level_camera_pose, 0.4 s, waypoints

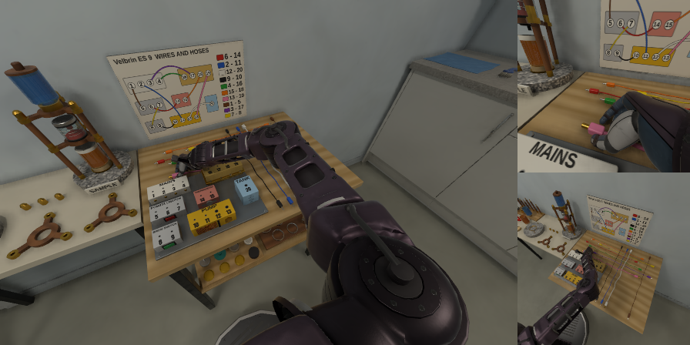R -303 518 481, -56 80 -22, -36 0 93, 10, tips 13 23 104, 13 56 105, 5 36 62, -8 34 56, -18 33 50. Base. Head -39 47. Camera 531, 0 73 69, 100 0 0
R424629370444580478464500593010t500500500i500500500m500500500r500500500l500500500 B500500500 E500500

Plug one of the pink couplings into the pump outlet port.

R424629370444580478464500593001t500506500i501493500m499500500
